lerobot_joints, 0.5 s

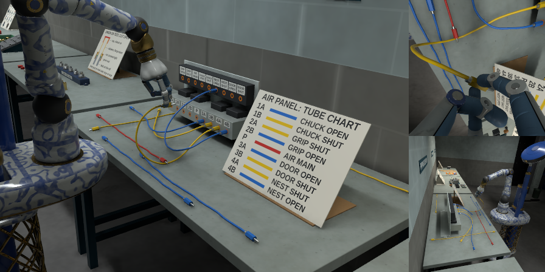R joints 132 22 129 128 -37 55 56, 386 -131 224, 26 -23 -94, 71 -61 35, 18, tips 0 29 103, 10 3 144, -11 3 145. Torso joints 523. Base. Camera -276 -1269 609, 55 76 -36, 81 -58 2
{"j1.pos": 132.1, "j2.pos": 22.0, "j3.pos": 129.0, "j4.pos": 128.3, "j5.pos": -36.7, "j6.pos": 54.5, "j7.pos": 56.3, "grip.pos": 13, "thumb_x.pos": 0.0, "thumb_y.pos": 28.8, "thumb_z.pos": 102.6, "index_x.pos": 9.8, "index_y.pos": 3.2, "index_z.pos": 144.4, "middle_x.pos": -11.3, "middle_y.pos": 2.7, "middle_z.pos": 144.6, "t1.pos": 522.8, "forward.pos": 0.0, "left.pos": 0.0, "turn_left.pos": 0.0}

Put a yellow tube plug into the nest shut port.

{"j1.pos": 116.3, "j2.pos": 0.6, "j3.pos": 116.0, "j4.pos": 112.8, "j5.pos": -10.7, "j6.pos": 49.5, "j7.pos": 29.1, "grip.pos": 12, "thumb_x.pos": 0.0, "thumb_y.pos": 28.7, "thumb_z.pos": 102.7, "index_x.pos": -11.2, "index_y.pos": 0.5, "index_z.pos": 132.3, "middle_x.pos": 9.6, "middle_y.pos": 0.3, "middle_z.pos": 133.0, "t1.pos": 522.1, "forward.pos": 0.1, "left.pos": 0.0, "turn_left.pos": 0.0}
